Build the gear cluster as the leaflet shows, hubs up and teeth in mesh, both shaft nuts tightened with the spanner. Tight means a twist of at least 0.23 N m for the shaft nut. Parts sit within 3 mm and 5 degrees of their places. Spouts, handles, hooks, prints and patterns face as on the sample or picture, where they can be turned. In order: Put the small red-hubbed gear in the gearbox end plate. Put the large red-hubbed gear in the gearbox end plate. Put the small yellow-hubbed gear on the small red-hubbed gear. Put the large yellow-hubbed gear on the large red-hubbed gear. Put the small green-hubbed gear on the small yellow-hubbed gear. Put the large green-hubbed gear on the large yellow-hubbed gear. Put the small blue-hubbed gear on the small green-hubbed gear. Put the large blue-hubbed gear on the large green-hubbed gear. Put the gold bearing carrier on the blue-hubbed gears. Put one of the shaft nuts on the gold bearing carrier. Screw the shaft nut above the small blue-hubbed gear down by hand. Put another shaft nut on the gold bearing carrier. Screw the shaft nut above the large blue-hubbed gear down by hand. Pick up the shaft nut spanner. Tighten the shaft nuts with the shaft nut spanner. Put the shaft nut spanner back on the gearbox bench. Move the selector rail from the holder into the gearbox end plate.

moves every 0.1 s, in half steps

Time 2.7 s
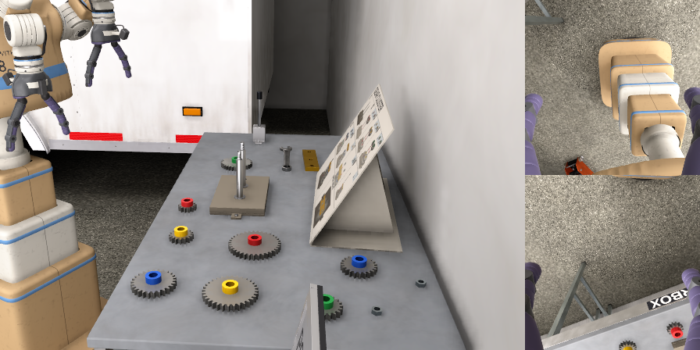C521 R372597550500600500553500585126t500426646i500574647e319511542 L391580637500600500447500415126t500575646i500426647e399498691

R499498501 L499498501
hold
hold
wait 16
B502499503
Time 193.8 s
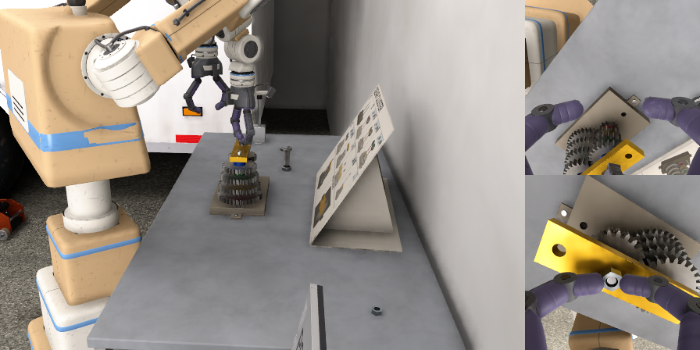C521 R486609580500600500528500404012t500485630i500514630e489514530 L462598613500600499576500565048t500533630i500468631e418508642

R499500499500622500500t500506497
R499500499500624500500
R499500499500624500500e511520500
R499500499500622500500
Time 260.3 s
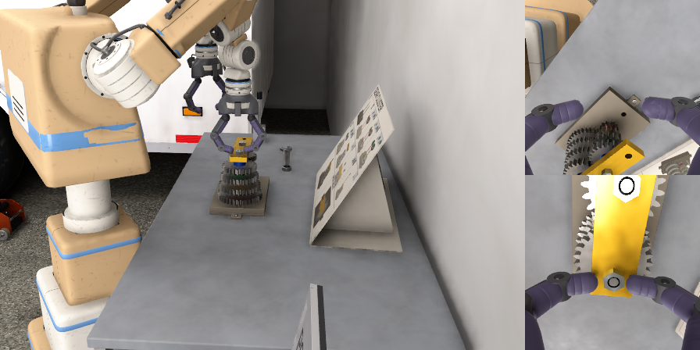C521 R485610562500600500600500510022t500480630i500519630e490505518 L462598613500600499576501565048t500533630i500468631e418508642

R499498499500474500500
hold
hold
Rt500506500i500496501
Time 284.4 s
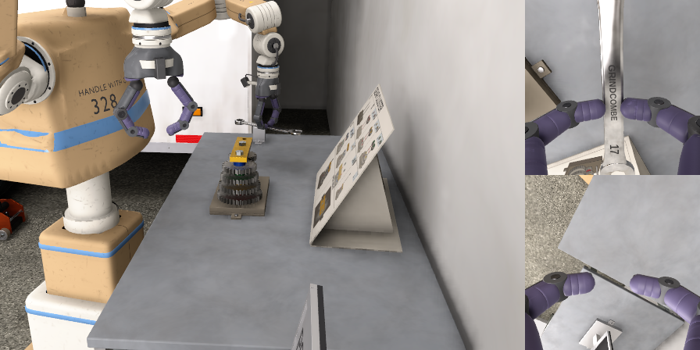C521 R455571467500600500590500544028t500477630i500522631e410494434 L502613626500600500551500586012t500515630i500487631e469529664

L482478478500556500500
L481478477500554500500
L481478477500556500500
L481478477500556500500
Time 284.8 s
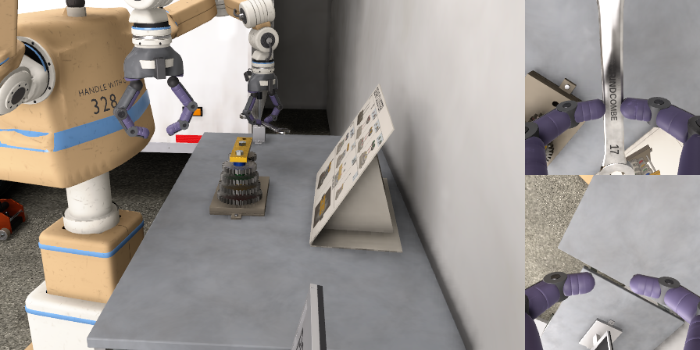C521 R455571467500600500590500544028t500477630i500522631e410494434 L499609621500600501584500554012t500515630i500487631e469527663

L481480477500554500500e502474486
L481480477499554501500e501466482
L479480475499556501500e501470482
L479484475500556500500
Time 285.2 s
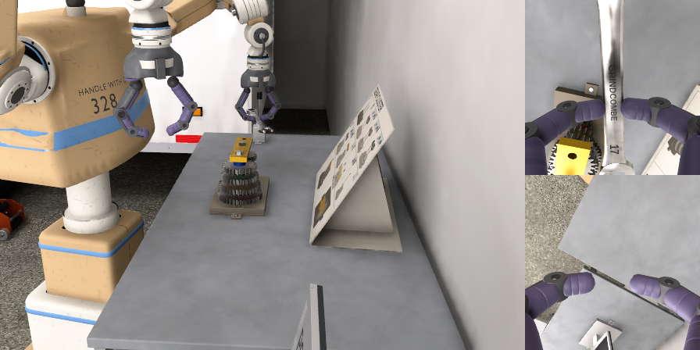C521 R455571467500600500590500544028t500477630i500522631e410494434 L495606616500600500599500516012t500515630i500487631e469521660

L481486474500556500500
L481494477500554500500
L482504481500552500500
L488514486499536501500
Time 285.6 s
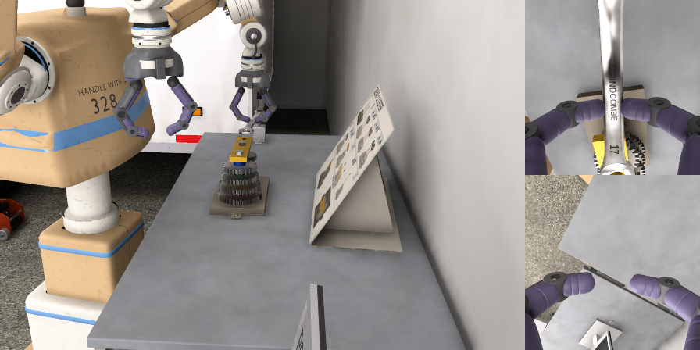C521 R455571467500600500590500544028t500477630i500522631e410494434 L492606611500600501598500478012t500515630i500487631e470520657

L493518493499518501500
L497512497
L497502500499502499500
hold
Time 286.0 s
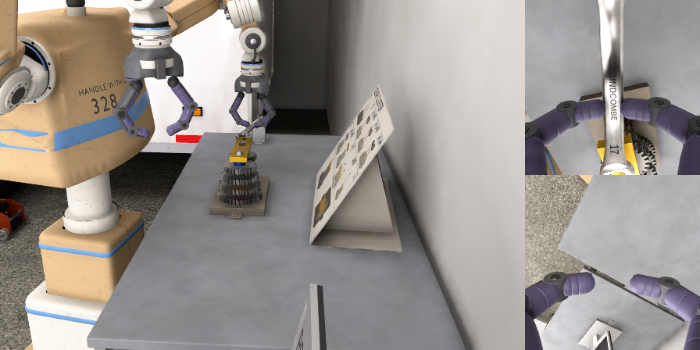C521 R455571467500600500590500544028t500477630i500522631e410494434 L491609611500600500596500473012t500515630i500487631e472521657

hold
L498502487
L499508477
L499508475
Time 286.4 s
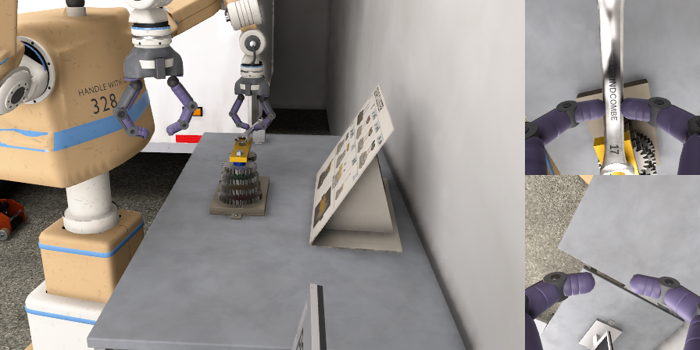C521 R455571467500600500590500544028t500477630i500522631e410494434 L492610608499600500596500473012t500515630i500487631e473521655

L498502479
L495500482
L495498485
hold
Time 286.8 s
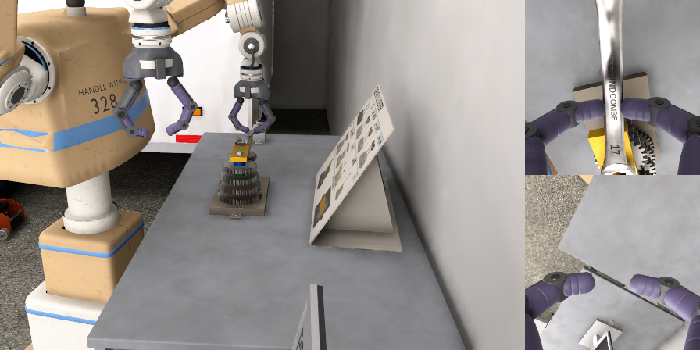C521 R455571467500600500590500544028t500477630i500522631e410494434 L491611605500600500596500473012t500515630i500487630e476521652

L498496496
hold
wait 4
L497498503
hold
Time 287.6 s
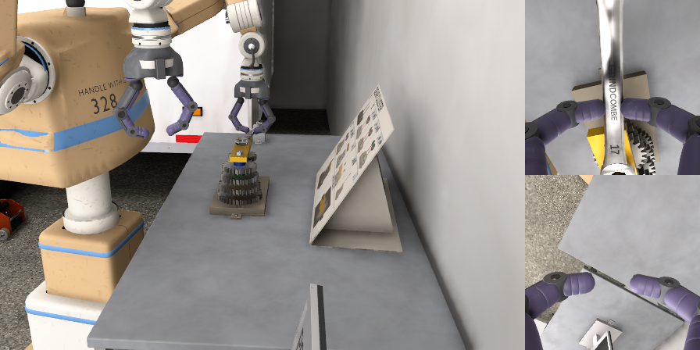C521 R455571467500600500590500544028t500477630i500522631e410494434 L491611605500600500596500473012t500515630i500487630e476521652

L497496500
hold
hold
L497496494
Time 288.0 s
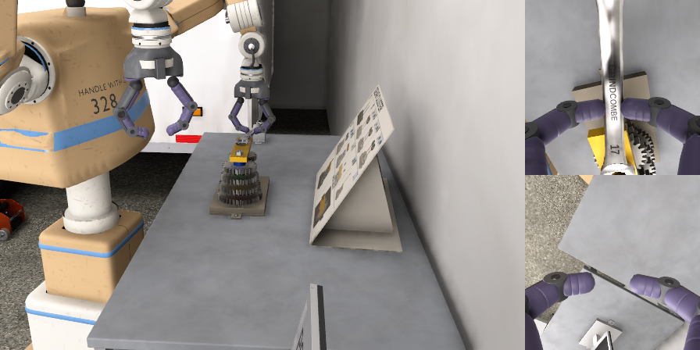C521 R455571467500600500590500544028t500477630i500522631e410494434 L491611605500600500596500473012t500515630i500487630e476521652

L497498489
L498498487e506490481
L500496489e505490483
L500494492500504500500
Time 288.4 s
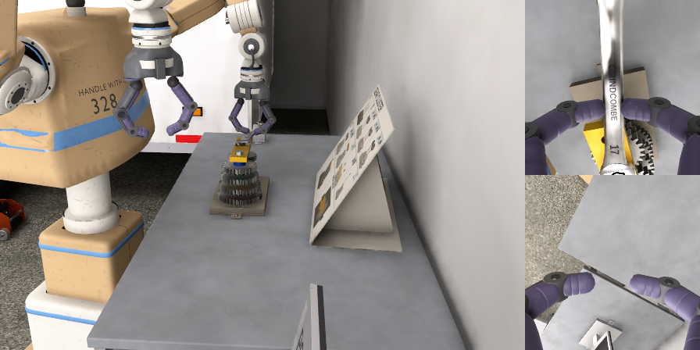C521 R455571467500600500590500544028t500477630i500522631e410494434 L492611602500600500596500473012t500515630i500487630e477519649

L504496496500510500500
L508498494500516500500
L512498493500520500500
L517496491500526500500
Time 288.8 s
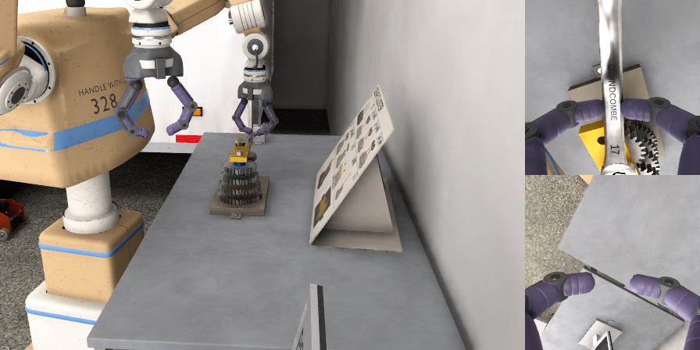C521 R455571467500600500590500544028t500477630i500522631e410494434 L494611601499600500592501462012t500515630i500486631e478519648

L519496488500530500500
L521496487500530497500
L519496485500530497500
L517496485500530500500
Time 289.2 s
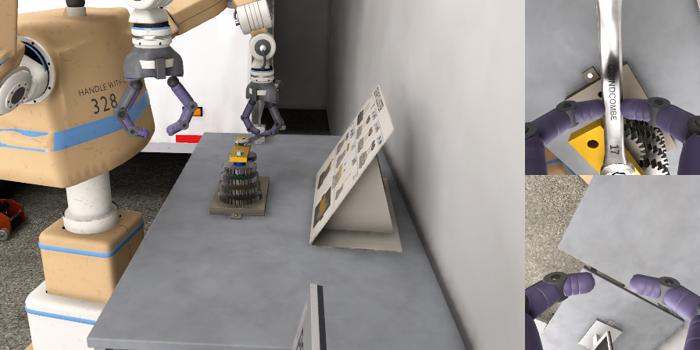C521 R455571467500600500590500544028t500477630i500522631e410494434 L499611599500600500582501442012t500514630i500486631e479519645

L515496484500530500500
L514496485499524499500
L511496486499520499500
L507496490500514500500
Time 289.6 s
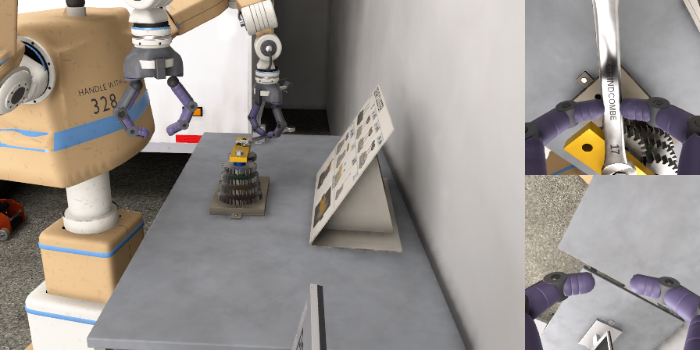C521 R455571467500600500590500544028t500477630i500522631e410494434 L501611597499600500571501429012t500514630i500486631e481519642

L503496491500508500500
hold
Li500508496
L498498496
hold
Lt500499500
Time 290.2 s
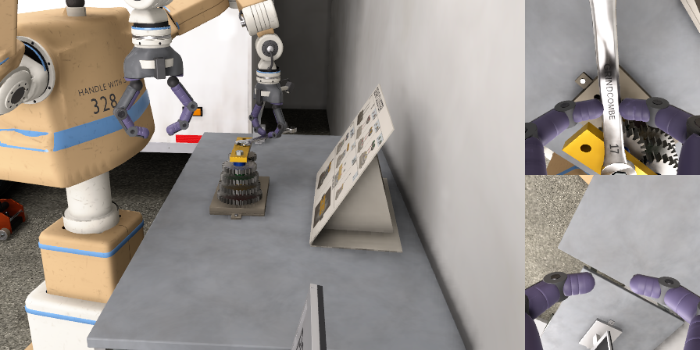C521 R455571467500600500590500544028t500477630i500522631e410494434 L502611596499600500569501428012t500513629i500485631e481519641

L496496499499494499500
L493496502499490499500
L492498503500490500500
L492498503500492500500t500498499
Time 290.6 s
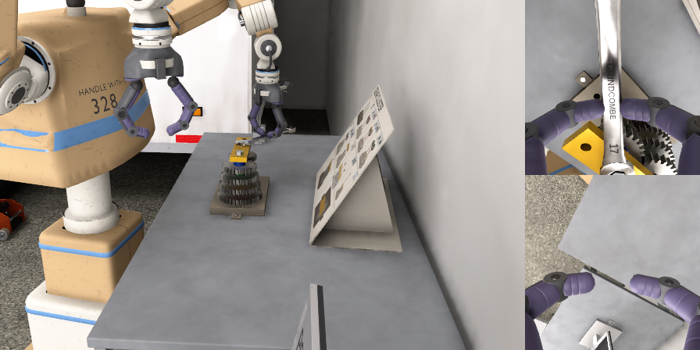C521 R455571467500600500590500544028t500477630i500522631e410494434 L501611597500600500573500431012t500514630i500486631e481519642

hold
L497496500
L499496501
L500496506
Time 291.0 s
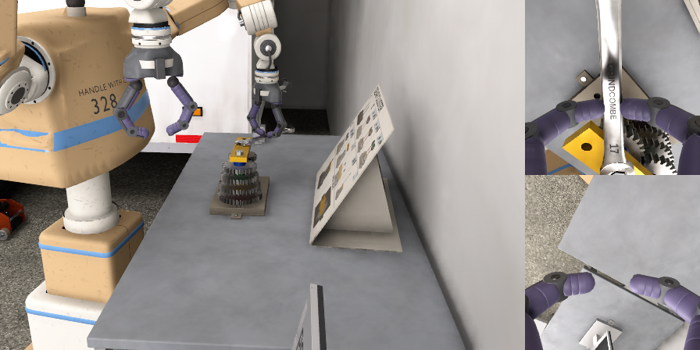C521 R455571467500600500590500544028t500477630i500522631e410494434 L501611597500600500574500432012t500514630i500486631e481519643

L502496510
L503498511
L502498507
Lt500496499i500508495
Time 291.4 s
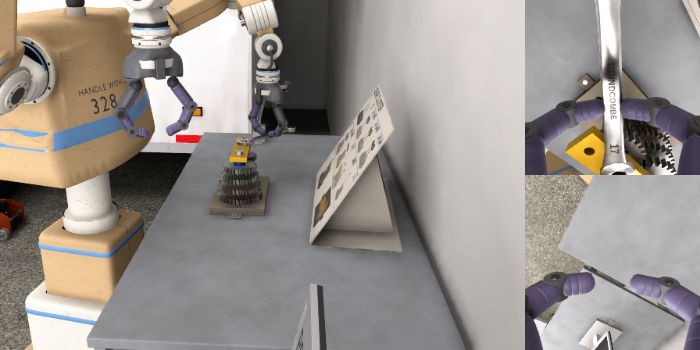C521 R455571467500600500590500544028t500477630i500522631e410494434 L502611599500600500574500432012t500514630i500486631e480519644

Lt500496498i500509494
hold
Lt500495497i500511493
L500496506
L502496507t500494497i500512492
L503498511
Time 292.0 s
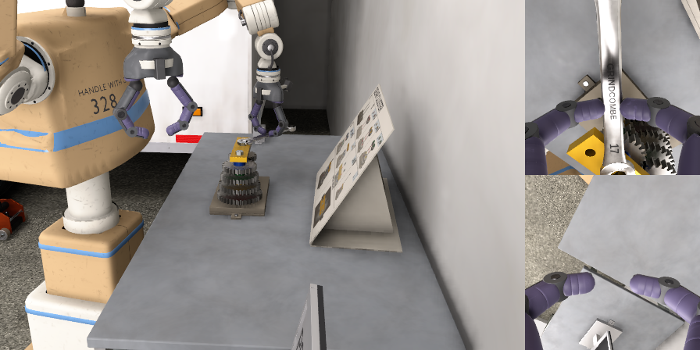C521 R455571467500600500590500544028t500477630i500522631e410494434 L502611599500600500574500432012t500514630i500486631e480520644

L505498515t500493496i500514491
L508496518e496496502
L506494520t500492496i500515490
L506488517
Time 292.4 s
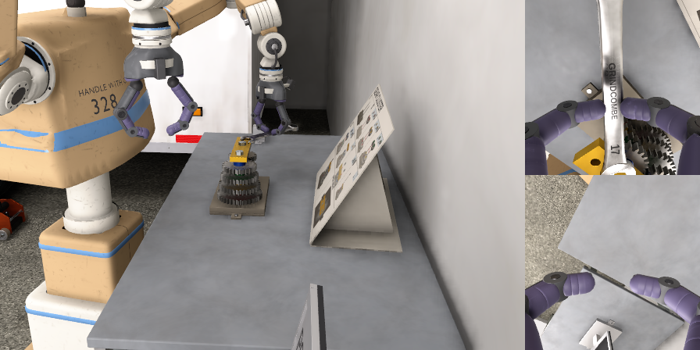C521 R455571467500600500590500544028t500477630i500522631e410494434 L504610603500600500574500432011t500515631i500487630e479519646

L505482515t500490494i500516490
L503470506503506500500
L501460490503516500500t500487491i500513494
L506460459500532500500t500485490i500511496
